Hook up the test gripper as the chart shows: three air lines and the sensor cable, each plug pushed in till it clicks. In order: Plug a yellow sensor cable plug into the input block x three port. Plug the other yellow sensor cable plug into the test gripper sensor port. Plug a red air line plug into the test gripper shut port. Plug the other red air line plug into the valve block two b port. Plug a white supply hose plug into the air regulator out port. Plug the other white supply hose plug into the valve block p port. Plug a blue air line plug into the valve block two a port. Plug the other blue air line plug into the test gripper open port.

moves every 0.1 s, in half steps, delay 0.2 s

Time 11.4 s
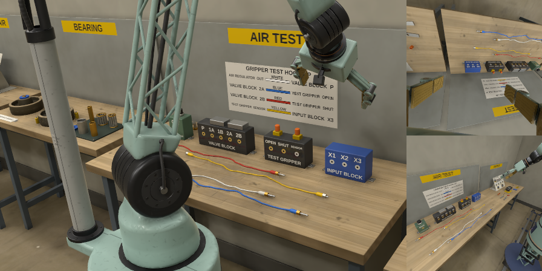C523 R582615583523572566422474557176e499459499

hold
R500494500
R500480500e500482500
R500464500e502464500
R500452500e498454500
R500450500e493454497
R500450500e493456497
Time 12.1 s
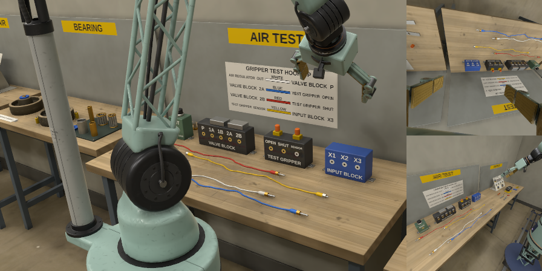C523 R582608583523572566422474557176e499453498

R500460500e502460502
R500476502e513466506
hold
hold
hold
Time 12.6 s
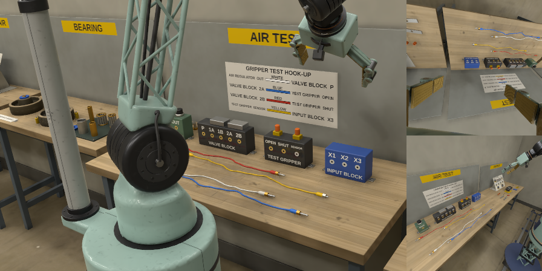C523 R582599583523572566422474557176e499444498

hold
R500500500
B500502500
B500508500
B500518500
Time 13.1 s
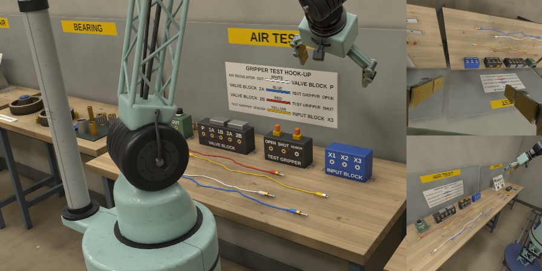C523 R582600583523572566422474557176e499444499

B501528500
B501538499
B501546499
B501553499
B501558499
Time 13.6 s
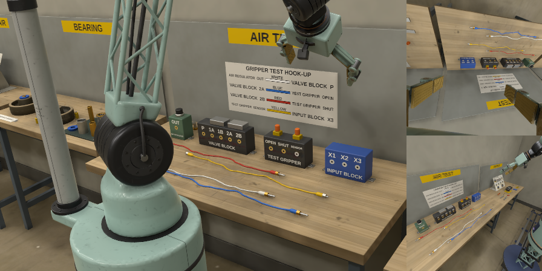C523 R572600592523572566422473556176e491444506

B501562499
B501564500
B501565500
B501564499
B501561499
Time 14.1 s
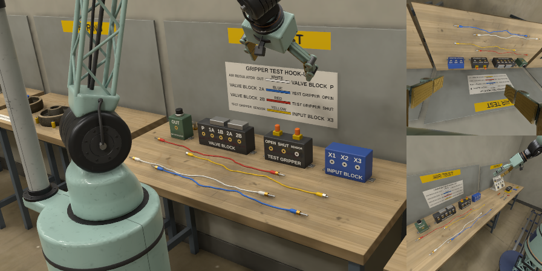C523 R547600612524572566422474557176e467444525

B501556499
B500551499
B500543499
B501535500
B501527500
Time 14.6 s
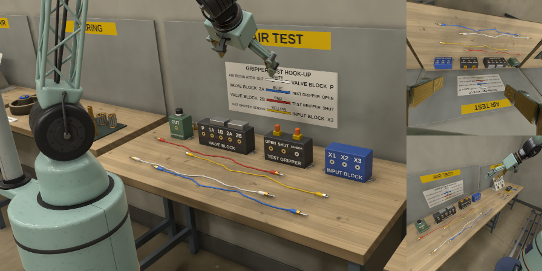C523 R522600632524572565422474557176e438444548

B500517500
hold
hold
hold
hold
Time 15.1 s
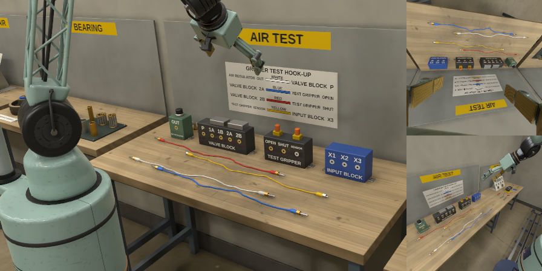C523 R516600637524572565422474557176e432444553

hold
hold
R520510497496502499460
R542524494489504496460
R571542491478508491460
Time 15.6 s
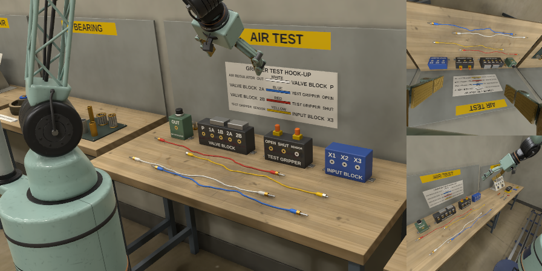C523 R516600637524572565422474557176e433444553

R593552486472512488460
R608554477468516487460
R617554472465518483460
R617550468461518482460
R614544464459518480460
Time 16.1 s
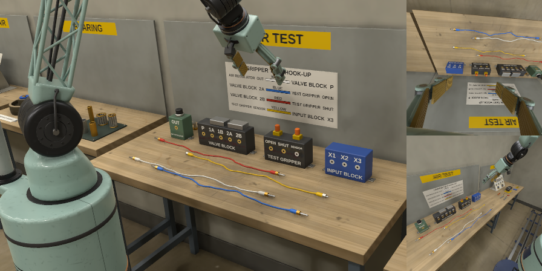C523 R539613633535582546426493567126e445448560

R602528464456508478460
R582516465454496479460
R566508468453488481460
R558512469451484483464
R551514466452484487500
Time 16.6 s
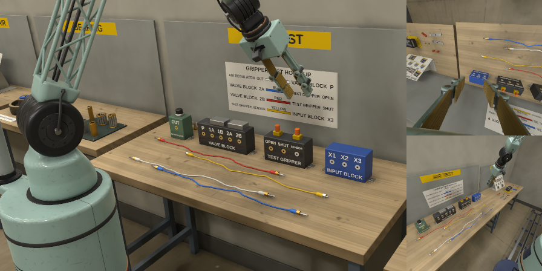C523 R564624623549586515430529565054e460457573

R542514467452484491500
R533524489457478494500
R527536518462472500500
R523546543468466503500
R517552560471462507500
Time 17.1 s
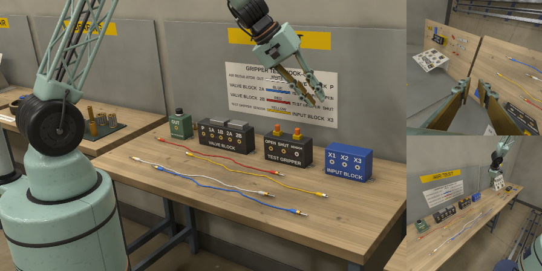C523 R575630617554584491422554532025e468465584

R514560565473458508500
R514564565475458510500
R513564549473462508500
R513562530469464509500
R510564513465468509500
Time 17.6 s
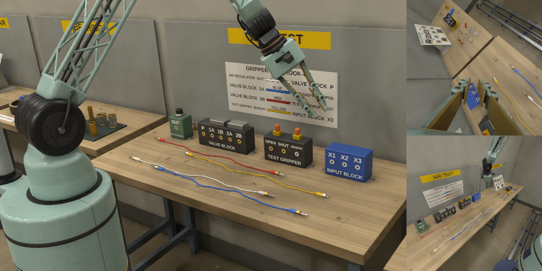C523 R580647634551585486414548484025e481481602

R508566501463470510500
R504572499463472510500
R500578500463472510500
R498590498461472512500
R495604497462474514500
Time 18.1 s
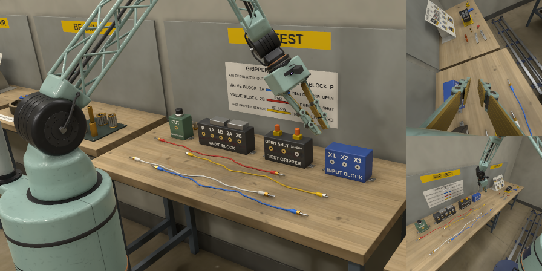C523 R582663635547584473419530450025e489494613

R491616497468478513500
R489620496475482508500
R491606495484488504500
R491588497492492501500
R493562497498496500500
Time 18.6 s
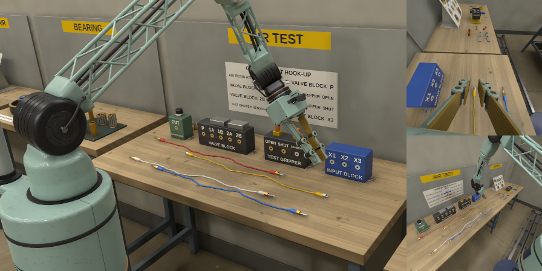C523 R580693634544579458429502429025e499520630

R493544497
R498522498
hold
R500500500
hold
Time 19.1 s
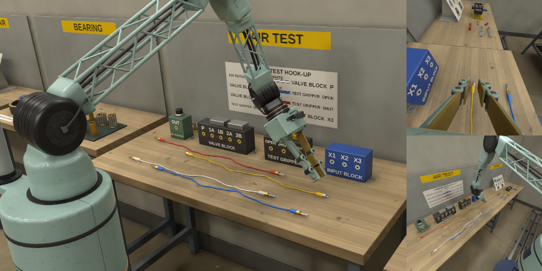C523 R579705633545578457431500428025e503533635

R500504500
R500514500
R502528498
R503544495500498502500
R503552493
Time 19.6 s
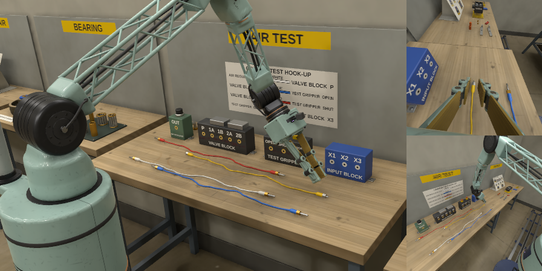C523 R579707633545578457431500428025e503534635

R501546496502498500500
R500538498502498500500
R500524500
R500516500
R500508500
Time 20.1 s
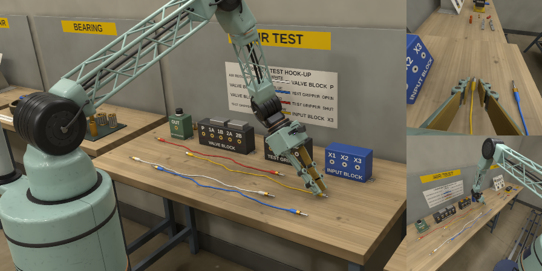C523 R580719632545579458432500427025e507543637

hold
hold
hold
R500500500500500500475
hold
hold
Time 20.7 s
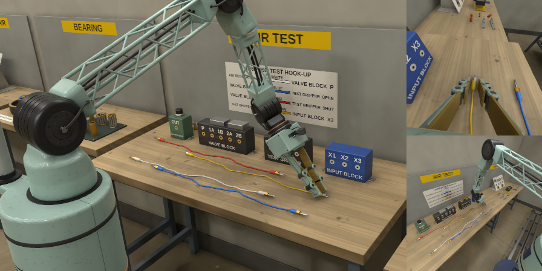C523 R580720632545579458432500427025e507545637

hold
hold
hold
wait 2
R507480503500498500500
R511460504500494500500
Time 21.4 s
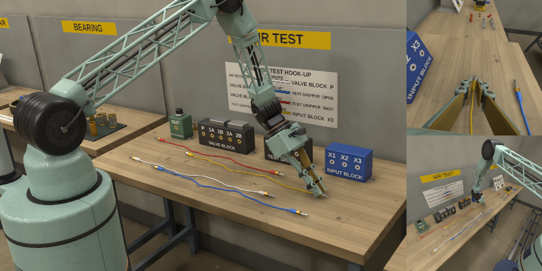C523 R580720632545579458432500427012e507545637

R514452502500484502500
R518460501502470502500
R518470501502464500500
R516474502502462500500
R517480504500462500500
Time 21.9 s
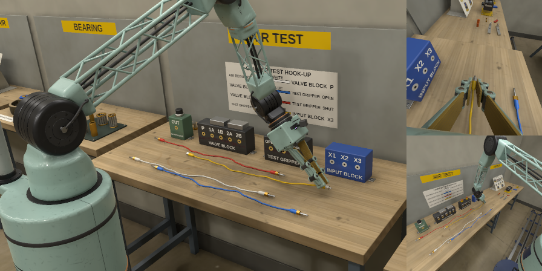C523 R583712633549579464441500419012e506536633

R521482503500462500500
R521486503500462502500
R521488503502462502500
R523490503502462502500
R523492503502462502500
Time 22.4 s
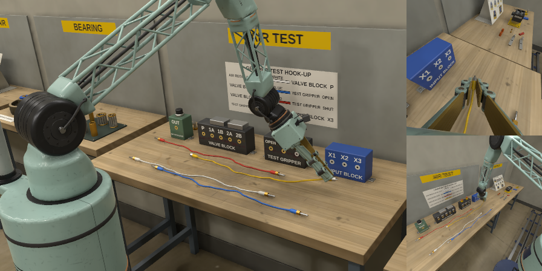C523 R588707634558579483473499404012e508528624

R525496502502462502500
R523498503504460501500
R522500501504460501500
R523500503504460501500
R527500504502460502500
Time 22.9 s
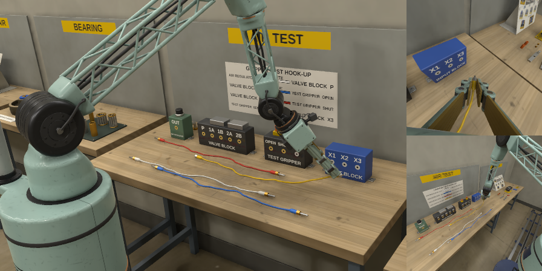C523 R594705635560580504508499400012e514524613

R527500504502460502500
R527500504504462501500
R525502502504462501500
R525502504504462501500
R525502506504464501500
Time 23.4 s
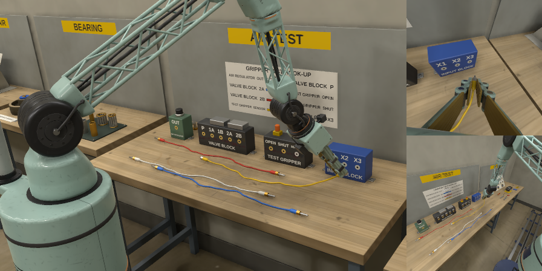C523 R600705636554581524541499409012e522524600

R525502506502466502500
R526504508502468502500
R526504510502470502500
R526504512504474499500
R522504515504480499500
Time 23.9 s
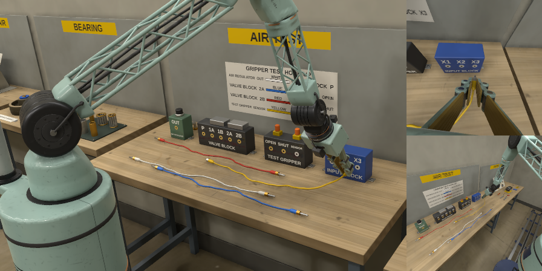C523 R606706637543581539568500426012e529527588

R521506519502488500500
R517506518
hold
R505498503
hold
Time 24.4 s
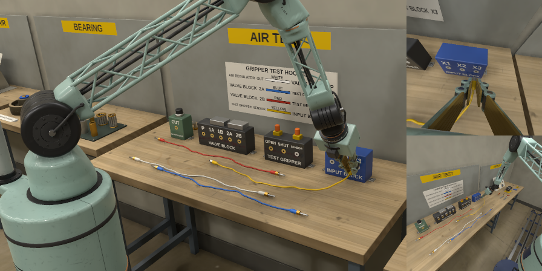C523 R611708642536581546578501438012e532533585

hold
hold
hold
hold
hold
R502498500
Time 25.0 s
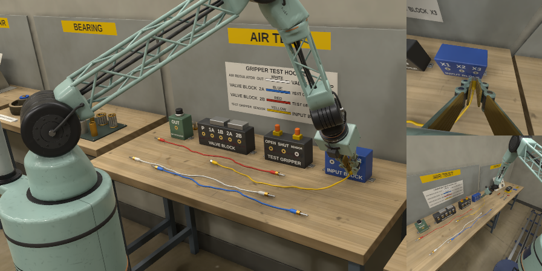C523 R612707642537581546578500437012e532533585

R504498501
R507498503
R507500507
R505500509500502500500
R505500509
R507500507
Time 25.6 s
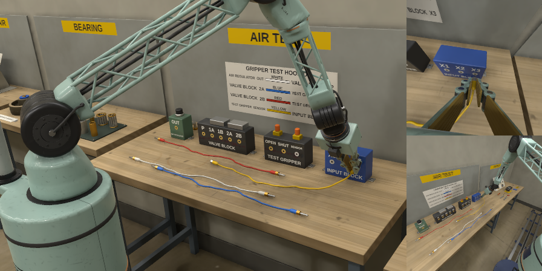C523 R613707642536581546578501437012e533533585

R507500507
R507500509
R510500511
R512500512
R512502512502500498500
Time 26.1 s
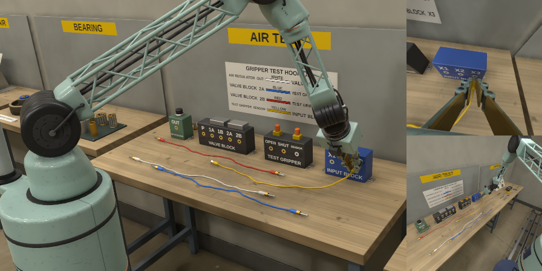C523 R614707644536581546578501437012e532534587

R512502514
R512502514
R512500512
hold
hold
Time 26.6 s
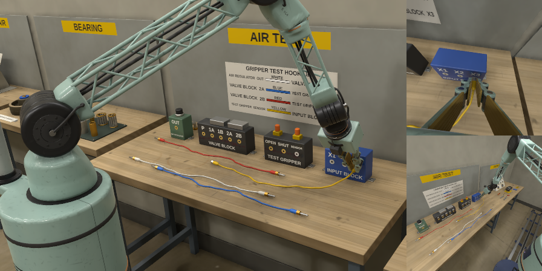C523 R615707645536582545578500437012e532534588

hold
R505498505
R500498500
R500498498
hold
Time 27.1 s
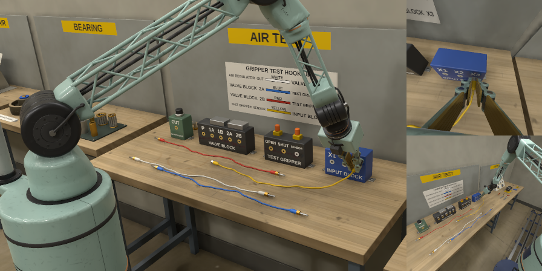C523 R615707645536582545578501437012e532534588

hold
R498500500
hold
R500500500500500500500
hold
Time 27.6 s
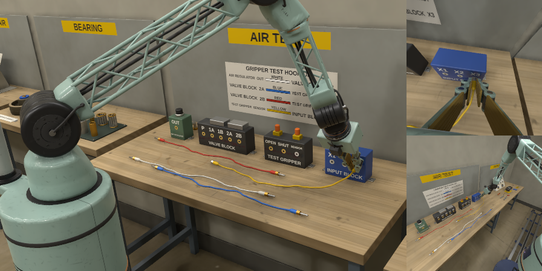C523 R615707645538580546577500437012e533535587

hold
hold
hold
hold
hold
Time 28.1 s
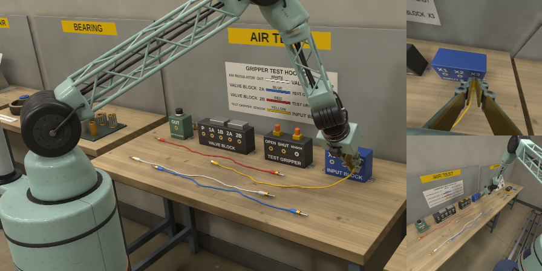C523 R615707645537581546578500437012e533534587

hold
R500500500500500498500
hold
hold
hold
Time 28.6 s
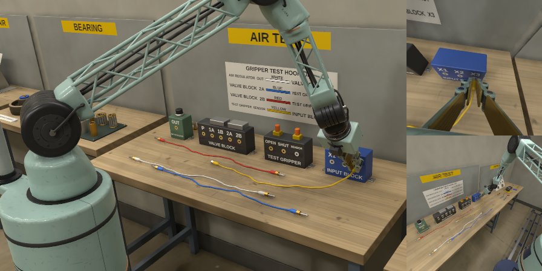C523 R615707645539580547578499437012e533535587

hold
hold
hold
hold
R502500500500500500512
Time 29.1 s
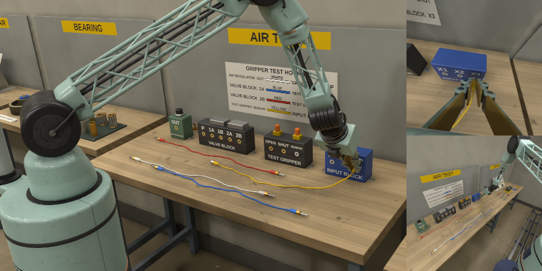C523 R615708645541578547577498436012e533535587

hold
hold
hold
hold
hold
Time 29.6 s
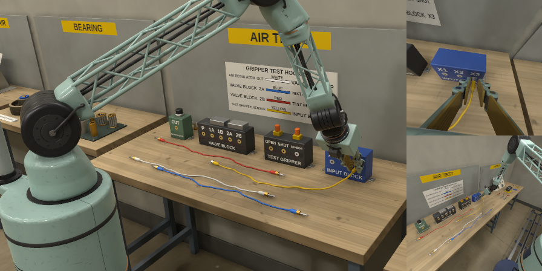C523 R615707645540579547577499437025e533535587

R491478491497500507500
R479456485495498507500
R452440491497492505500
R425446510498486502500
R406464535500480502500
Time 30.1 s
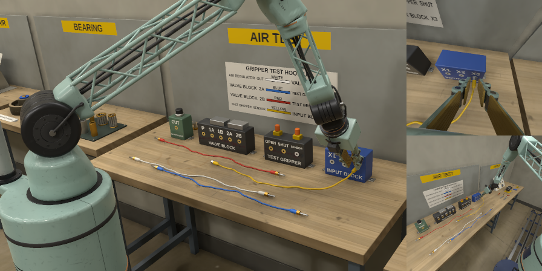C523 R612701643537580546578500437025e531530586

R398482550500474502500
R400500558501470504500
R400502560501466504500
R400502560503462506500
R400502562503460506500
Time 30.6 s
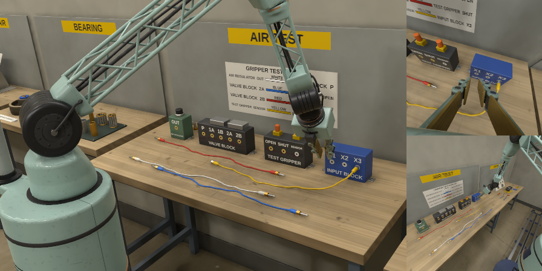C523 R587695654527581552589499454025e522518590

R402504560503458506500
R400502560503458506500
R404502557503458506500
R407502555503458504500
R405502555503458504500
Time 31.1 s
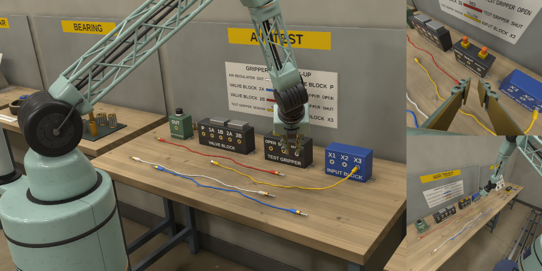C523 R561695669507581559599501488025e518517599

R406502557503458506500
R406502557503458506500
R406502557503458506500
R404502557503458504500
R402502560501460504500
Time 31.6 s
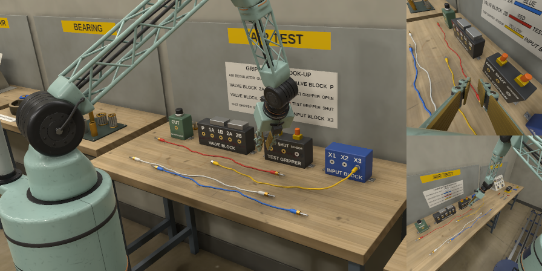C523 R537695684484580558597502524025e513519609

R402502560503462504500
R402506560503464504500
R402514558503468504500
R405520555503472504500
R418526547500478502500
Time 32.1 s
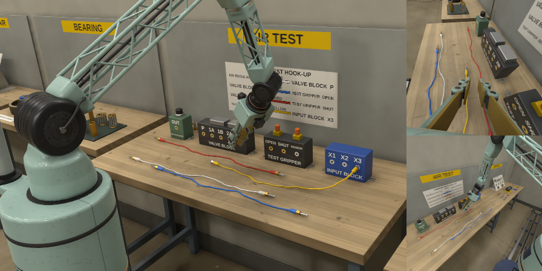C523 R511697700464579549583503555025e504522625

R435530538500482502500
R452530528502488502500
R469524519502494502500
R485512508
hold
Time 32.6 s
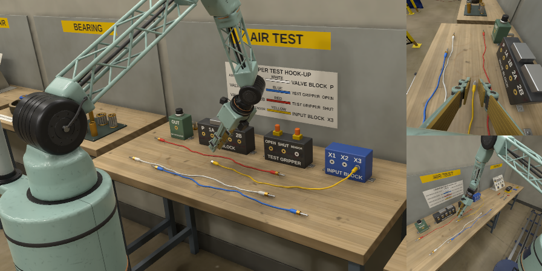C523 R492704710455579542572504569025e496529639

hold
hold
R500514500502502500500
R500530502502502498500
R501546504501504496500
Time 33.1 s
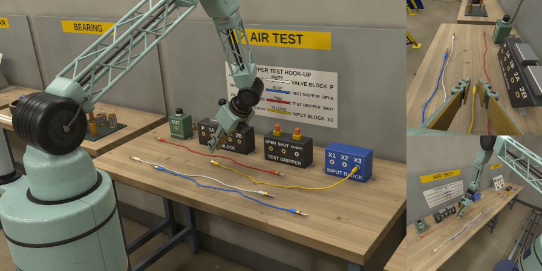C523 R491705711455579543572504569025e496530640

R501552506503506493500
R500550502
R502542500
R502526500
R500516500
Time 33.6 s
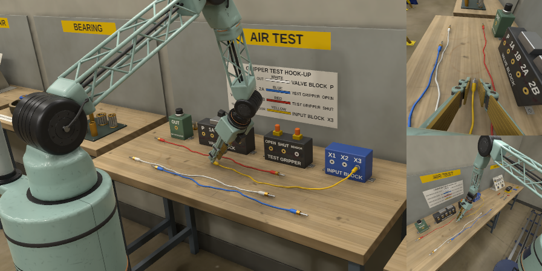C523 R491717712459579545574501567025e497539644

R500508502
hold
R500500500
hold
R500500500500500498475
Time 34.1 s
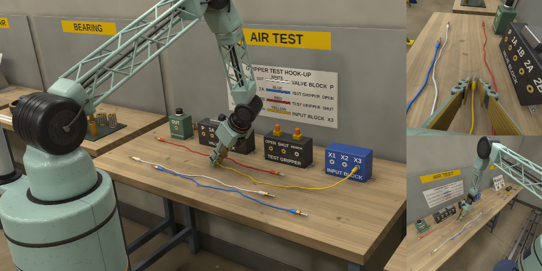C523 R491721712459579545575500567025e498542645

R500500500
hold
hold
hold
hold
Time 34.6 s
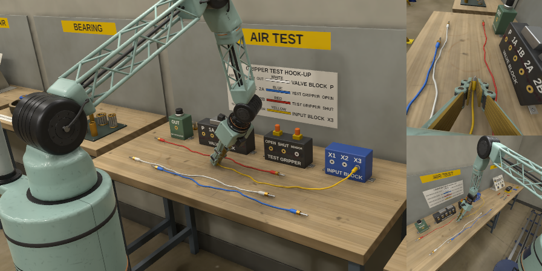C523 R491720712460580545575500567013e498542645

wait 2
R506478497500502500500
R513454494500504500500
R526430488500514500500
R538422482498526500500
R547430475498532502500
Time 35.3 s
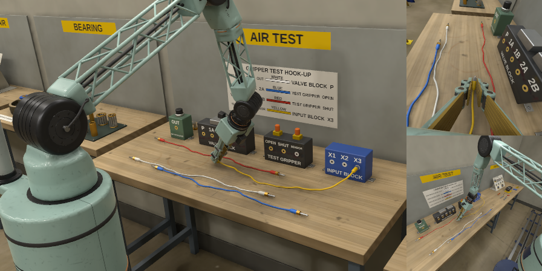C523 R493716711461580546576499565012e498537643

R554446469500534502500
R560472471500536500500
R560486469498536500500
R558494467498536500500
R558502469498536498500
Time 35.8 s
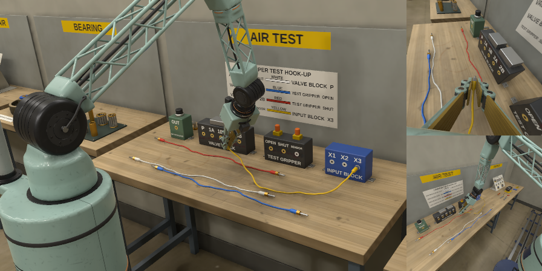C523 R506700705475579555591500540012e498521631

R556504471498536498500
R554504469498538498500
R554504469497538496500
R554504469497538496500
R556502469498538498500
